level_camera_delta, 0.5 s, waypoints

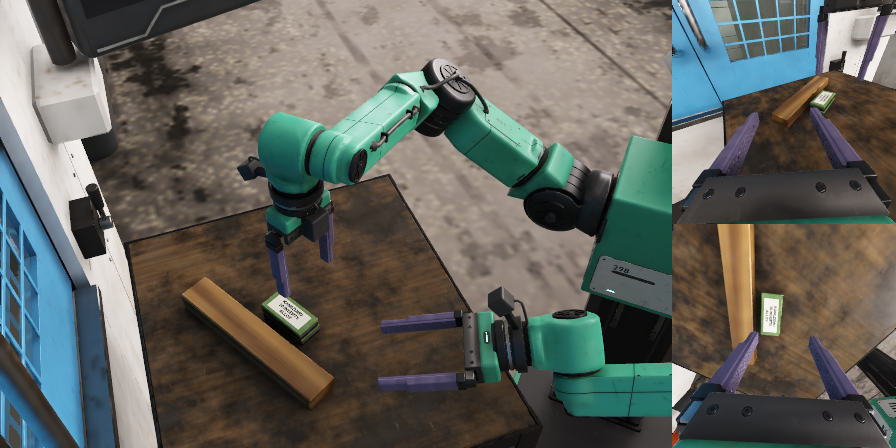R -72 734 621, 0 100 -1, 68 1 73, 75. L 40 750 488, -97 24 9, 9 0 100, 75. Camera 847, -3 72 70, 100 4 0

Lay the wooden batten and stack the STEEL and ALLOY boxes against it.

done
